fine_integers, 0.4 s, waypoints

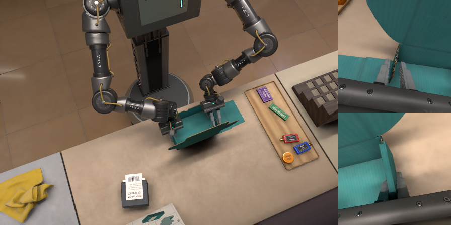R 532 -118 878, 42 0 -91, -1 -100 0, 11. L 547 110 915, 78 -5 -62, -6 -100 0, 22. Base. Camera 933 -322 2251, -36 16 -92, 39 92 1
53160,-11836,87846,-30682,167,-6742,1079,54739,11008,91478,28068,-926,13488,2182,0,0,0

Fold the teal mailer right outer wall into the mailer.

53406,-11834,87847,-30543,194,-7356,941,53717,10798,95621,28023,-993,13573,2181,1,-1,5
